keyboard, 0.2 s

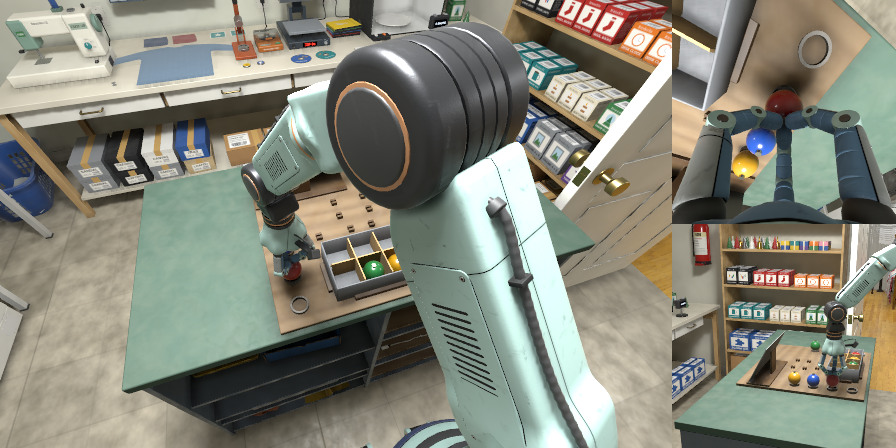R -106 598 392, 1 100 -1, -95 1 -31, 5, tips 0 -11 133, 9 5 133, -8 5 132. Base. Camera 1536, 0 76 65, 100 0 0

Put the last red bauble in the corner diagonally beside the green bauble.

> d6 r27 w2 x5 thumb 0 1 -1 index -1 0 -1 middle 1 -1 -1
